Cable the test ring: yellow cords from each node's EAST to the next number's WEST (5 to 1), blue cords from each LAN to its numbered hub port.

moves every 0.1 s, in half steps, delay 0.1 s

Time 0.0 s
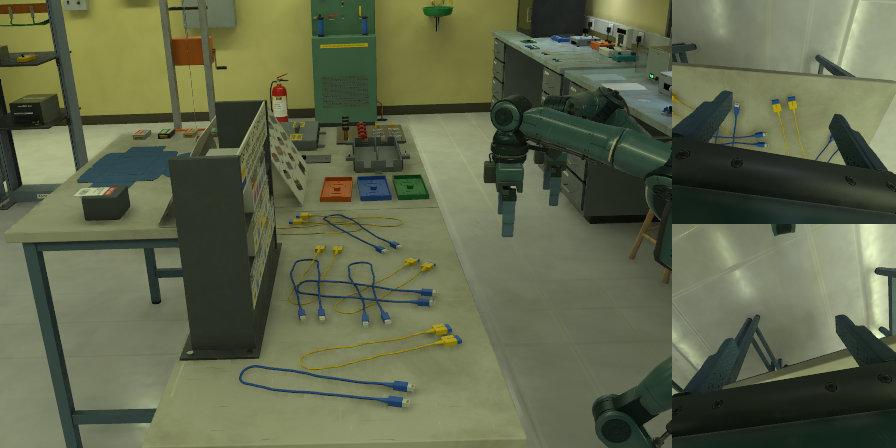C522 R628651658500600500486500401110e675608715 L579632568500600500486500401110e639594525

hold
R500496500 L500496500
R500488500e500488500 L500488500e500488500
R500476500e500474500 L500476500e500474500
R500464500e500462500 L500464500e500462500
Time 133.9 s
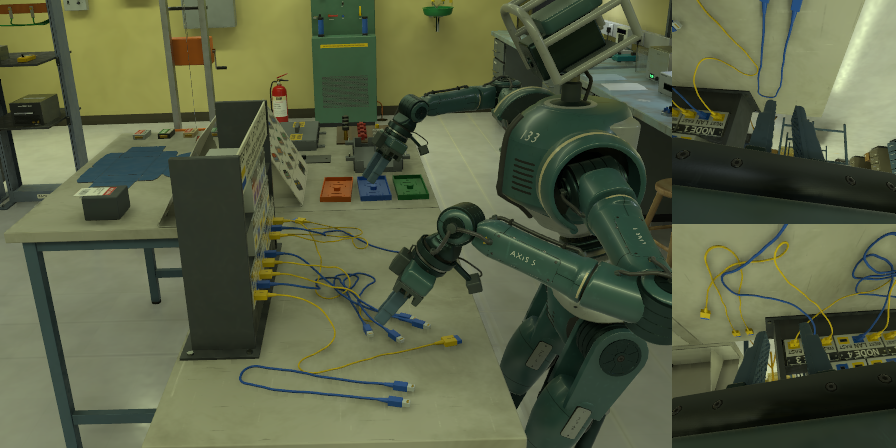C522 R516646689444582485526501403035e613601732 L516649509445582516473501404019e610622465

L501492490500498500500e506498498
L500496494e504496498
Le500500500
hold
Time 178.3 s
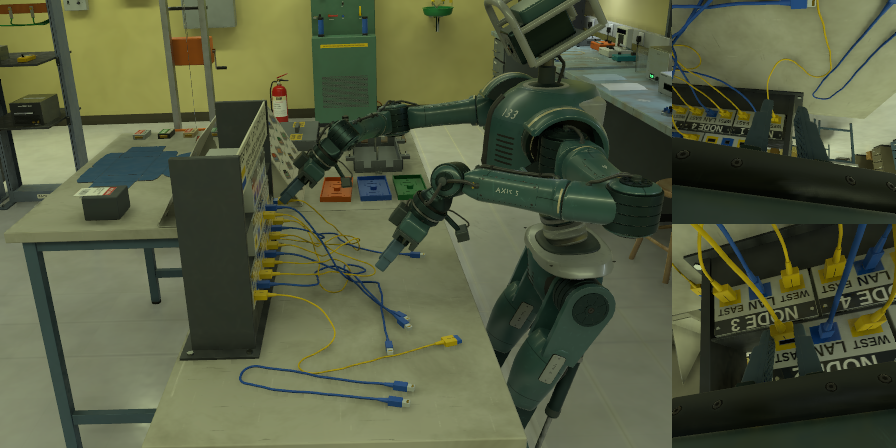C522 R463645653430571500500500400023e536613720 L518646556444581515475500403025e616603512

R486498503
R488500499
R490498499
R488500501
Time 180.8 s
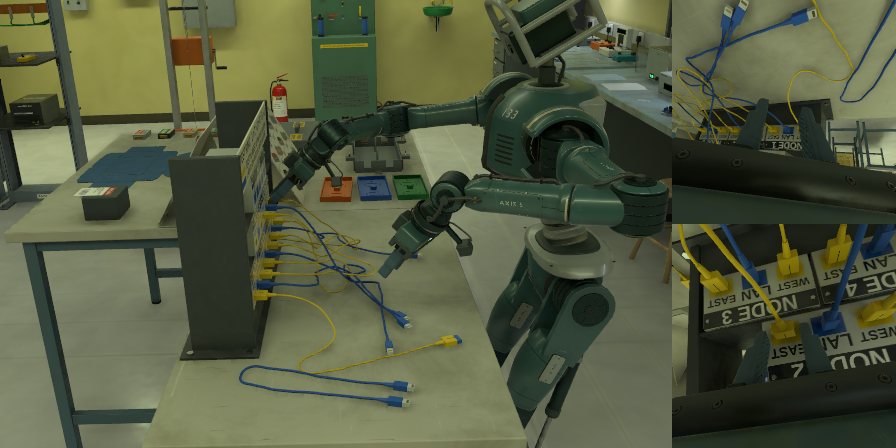C522 R457645654429571499500500400035e535613718 L523651557455583533441500419035e618603512

R544474502 L533534509494584498500
R566476507e507490535 L536534507496582498500
R583480517500498498500e512490549 L536534507496582500500
R587490539500496496500e521496566 L536534505494582500500
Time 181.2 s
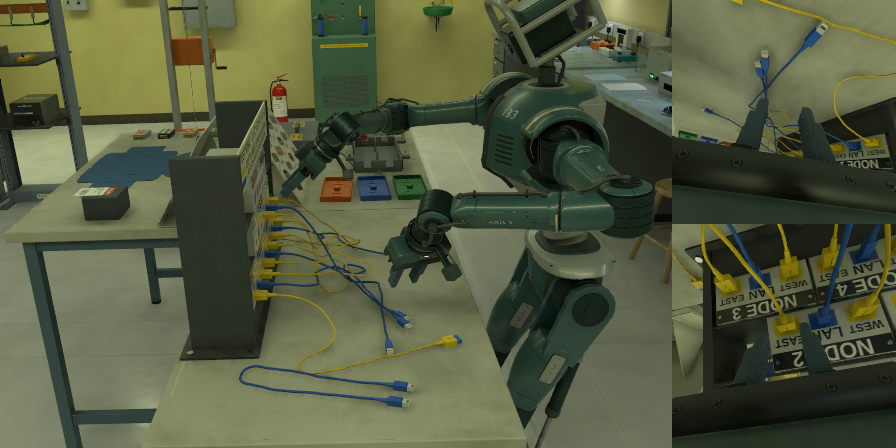C522 R466640654429570499501499400035e536612723 L530658559483584551406501467035e612603512

R585500563500494496500e533504585 L536534503494582502500
R573508588498492494500e548506600 L534534501494582502500
R564512606501490492500e565506614 L534534499494582502500e449504506
R559514615501490492500e581502615 L534532497496582502500e451502508
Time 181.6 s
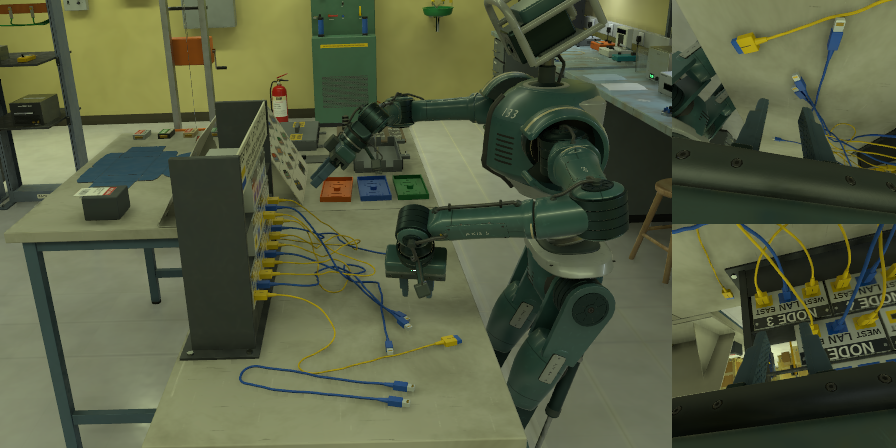C522 R483639667431572496505499400035e543612740 L538665560514586549403500526035e601605513

R559514617501490492500e595498612 L532532497496580502500e455500510
R559514617501490492500e606492601 L531536494496580504500e457502509
R557514617501490492500 L529538494496576504500
R557512617501490492500 L522540496498564504500
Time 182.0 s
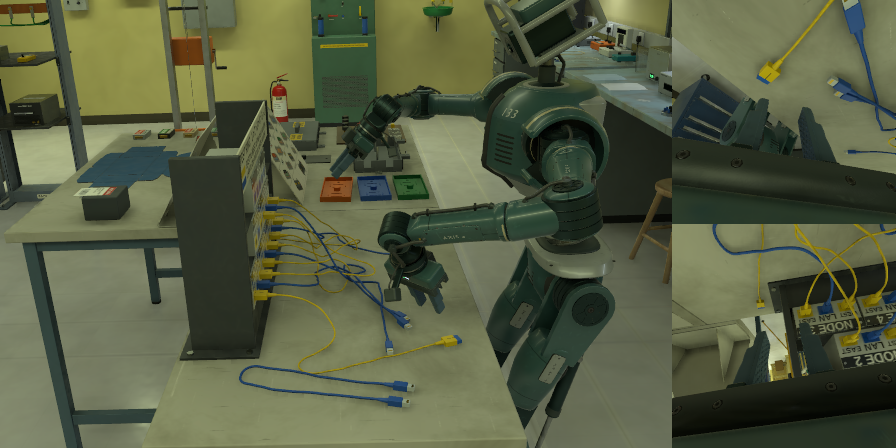C522 R495641691435575491512499401035e562611764 L544672559537587532435500576035e592605515

R557512617501490492500 L516542497498548502500
R557512617503488492500 L510538497500528502500
R555512615502490494500 L504528498500514502500
R550508602500492494500 L502514500
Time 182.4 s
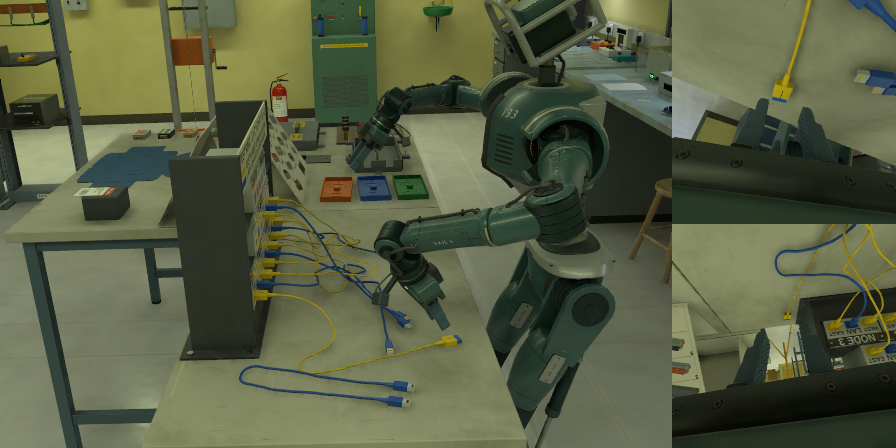C522 R506644716440579487521500402035e590607779 L548680558545588516467500594035e587607517

R543508588500492494500 L500504500
R531506565502494496500
R519506542502496498500
R509502519
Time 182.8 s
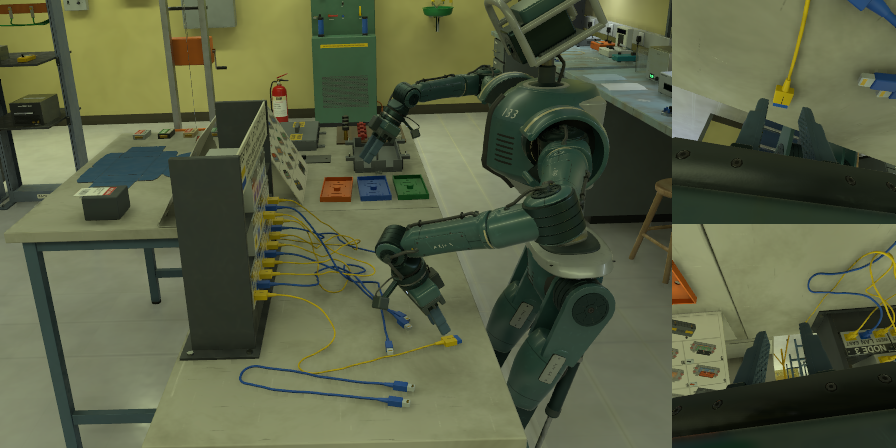C522 R515646735443581484526500403035e611601782 L549682558545588515469500595035e586607517

hold
hold
hold
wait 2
R498500500
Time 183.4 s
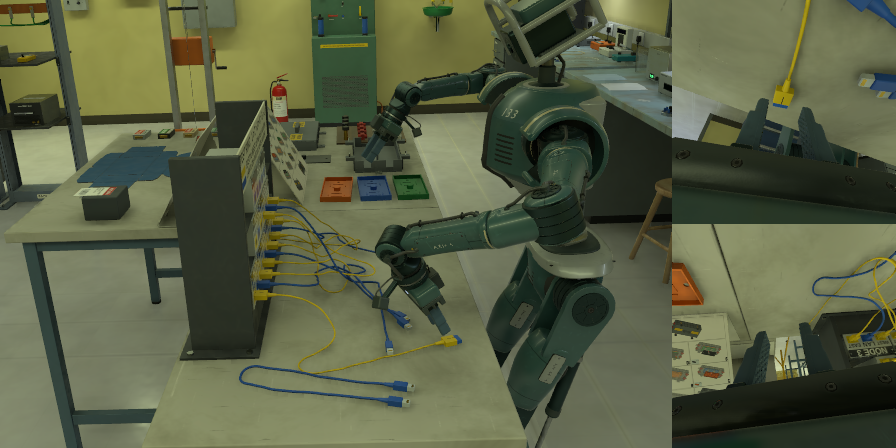C522 R516646738444581484527500404035e614600782 L548682558544588515468500595035e586607517

hold
hold
hold
L506510502500500500496
L514522503
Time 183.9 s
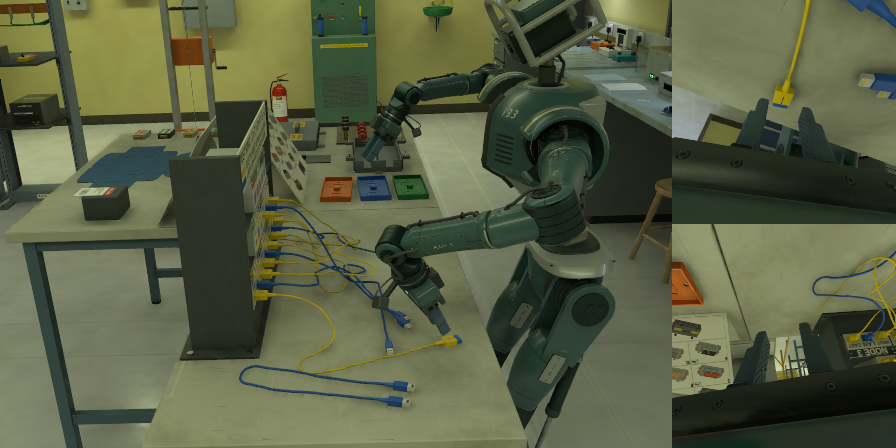C522 R516646737444581484527500404035e613600782 L548682558544588515468500595035e586607517

L520534504500502498500
L520540504
L514532505
L508520503
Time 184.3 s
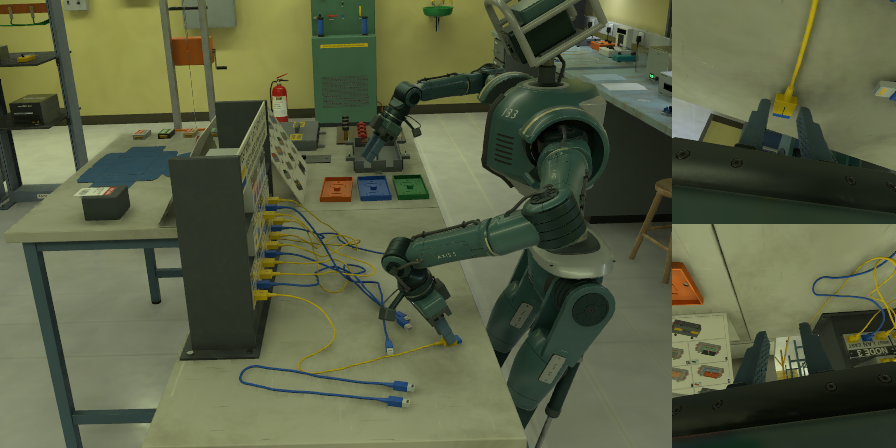C522 R516646737444581484527500404035e613600782 L552689559545588514469500595031e586609517

hold
hold
L498500500
L500500500500500502469
hold
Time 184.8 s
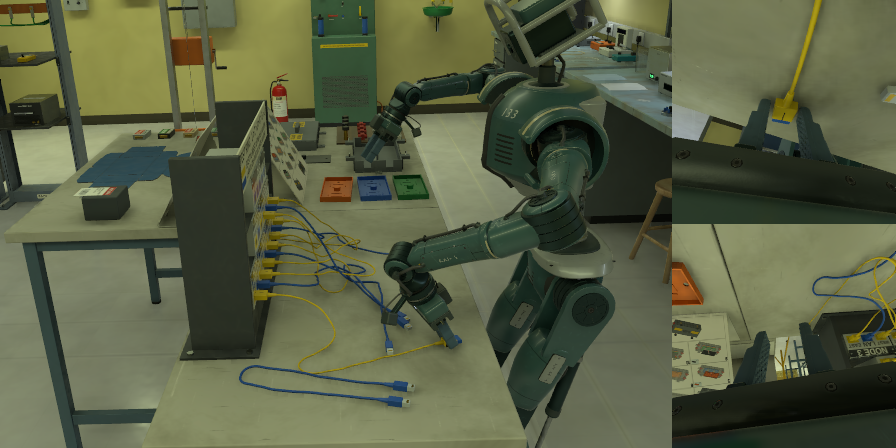C522 R516646737444581484527500404035e613600782 L553691559545588514469500595031e586610517

L500500500500500500500
hold
hold
hold
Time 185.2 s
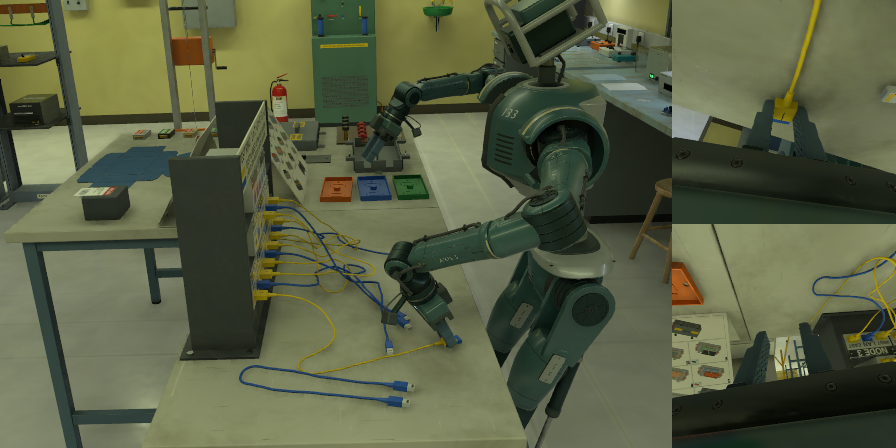C522 R516646738444581484527500404035e613600782 L553691559545588514469500595023e586610517

L500492500
L500482500
L500462500
L500442500
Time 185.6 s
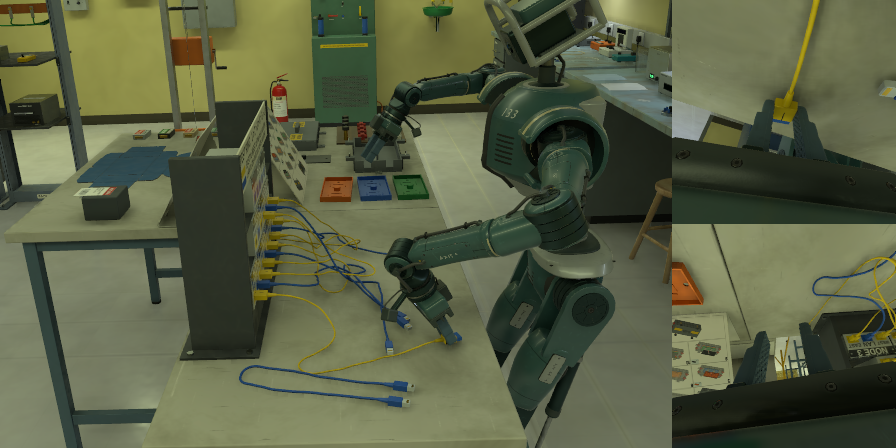C522 R516646737444581484527500404035e613600782 L553689559545588514469500595023e587609517

L496428506500494500500
L489422511500486500500
L478430522502474498500
L465444533502460498500e490486501
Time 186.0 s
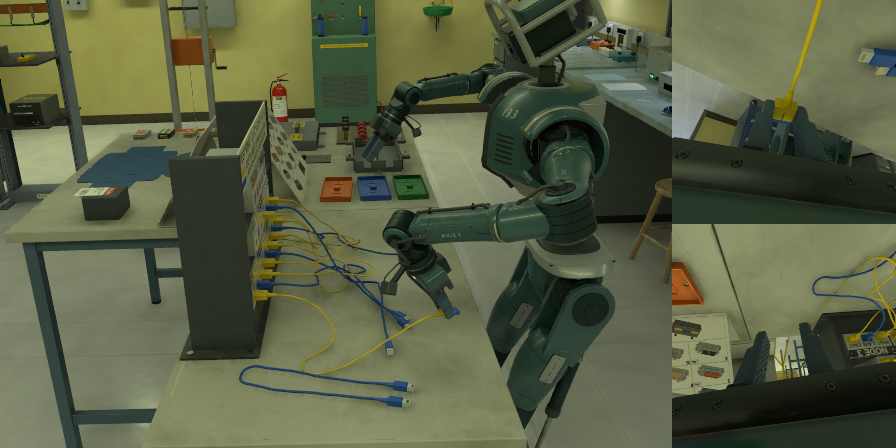C522 R516646738444581484527500404035e613600782 L551673561543589517463500593023e591606515

L452462542500448498500e484486503
L446472548500440500500
L442478549502438500500
R500500500 L440480549502436500500
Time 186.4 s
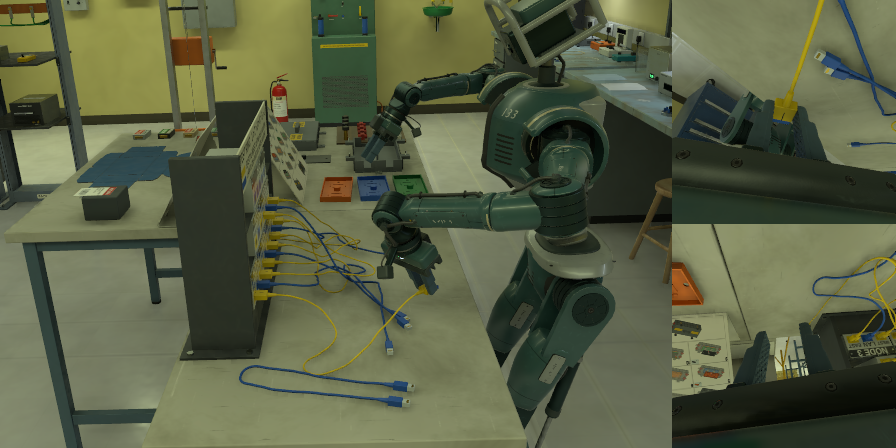C522 R516646738444581484527500404035e613600782 L542666568536588530434501575023e588604516

L440480549502436500500
L442478549502436500500
L440478547500436500500
L440478547500436500500e483490509
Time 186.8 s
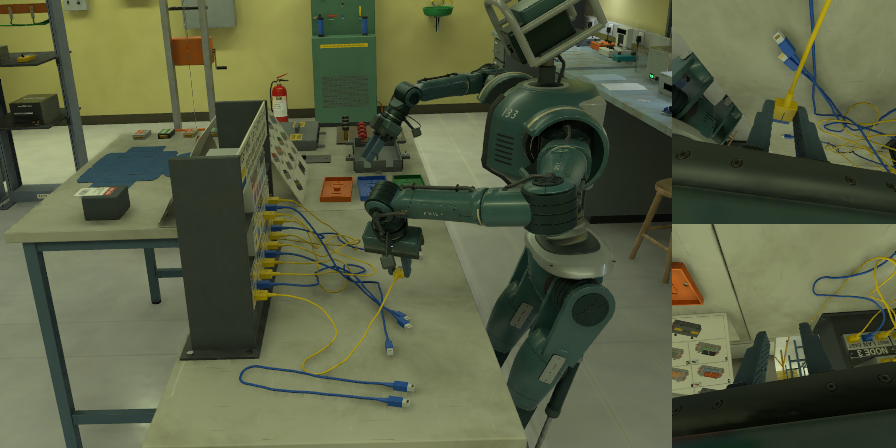C522 R516646738444581484527500404035e613600782 L528661580515588545405500532023e584604517

Re500504500 L438478547502436500500e477486506
L438478545502434500500
L440480543502434500500
L440478543502436500500
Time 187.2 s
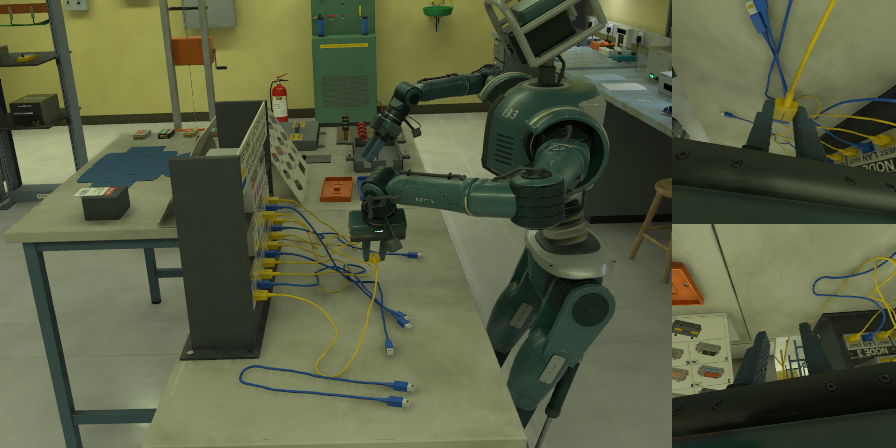C522 R516646738444581484527500404035e613601782 L515657590493588547401500485023e579601519

L440478541500436500500
L440478541500436498500
L440480541502436500500e449474536
L440478541502436500500
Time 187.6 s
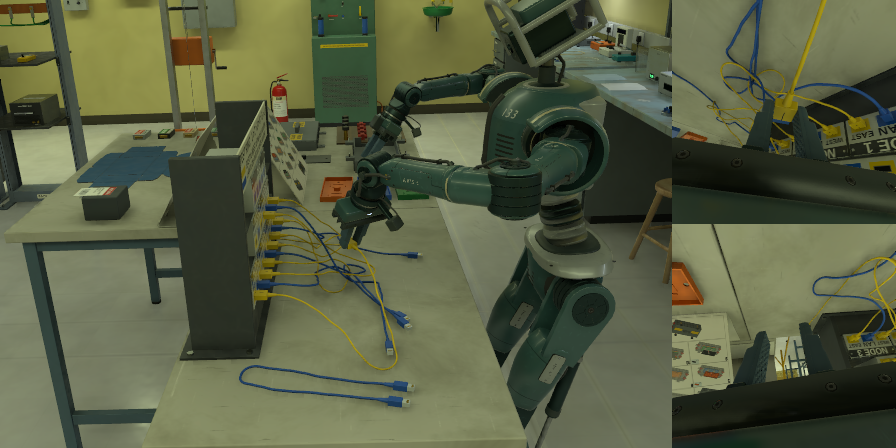C522 R516646738444581484527500404035e613601782 L504653597475588540415500447023e571599524

L443478539502434500500
L443478537502434498500
L445480538502436498500
L445480538500436500500
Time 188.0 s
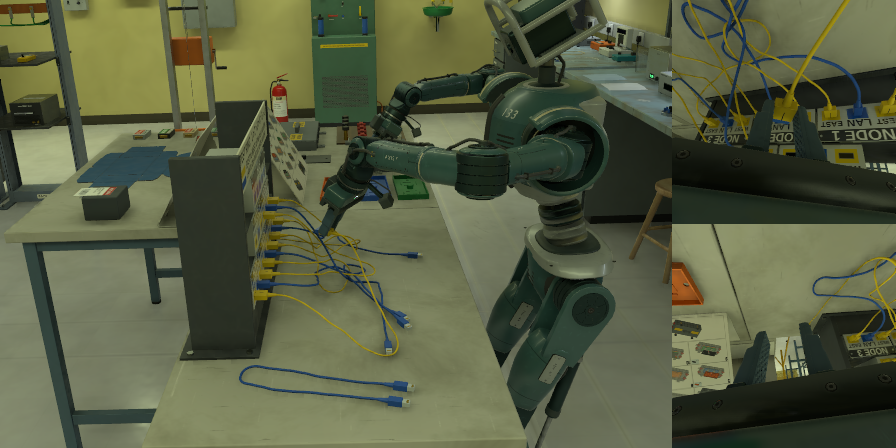C522 R516646738444581484527500404035e613601782 L489648606459588522454500411023e559593533

L445482536500440500500e446472576
L443486531502450500500
L440494521502464500500
L441502513500476500500
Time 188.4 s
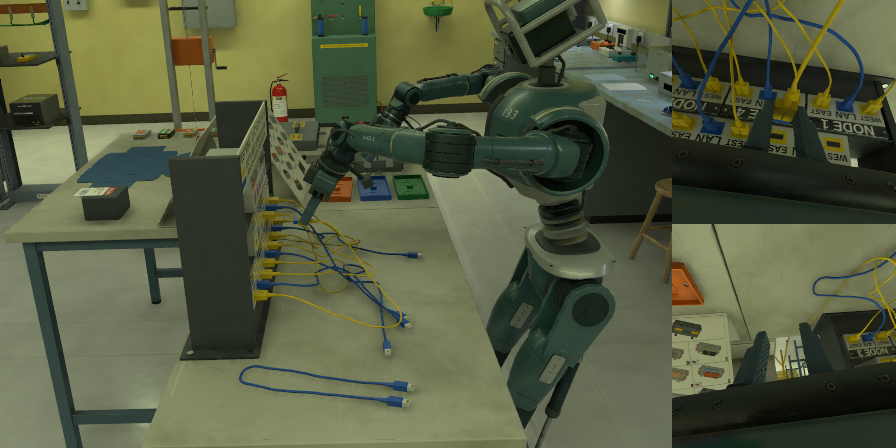C522 R516646738444581484527500404035e613601782 L477645613453588504492500400023e547588549

L443508505500488500500
L452510502
L464508499
L478504498
